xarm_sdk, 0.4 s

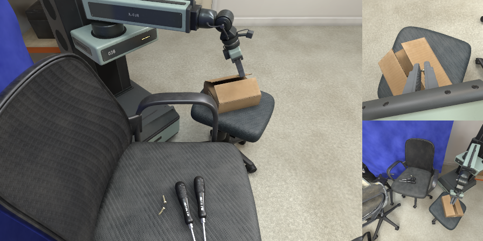R 600 315 636, 33 27 -91, 71 -71 5, 10. Camera 1037 -524 1251, -49 50 -72, 71 70 0
arm.set_servo_cartesian([600.0, 314.8, 636.5, 177.0, -24.9, 46.3])
arm.set_gripper_position(78)

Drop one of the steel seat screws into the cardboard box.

arm.set_servo_cartesian([582.3, 325.4, 633.5, 178.4, -23.6, 48.3])
arm.set_gripper_position(0)
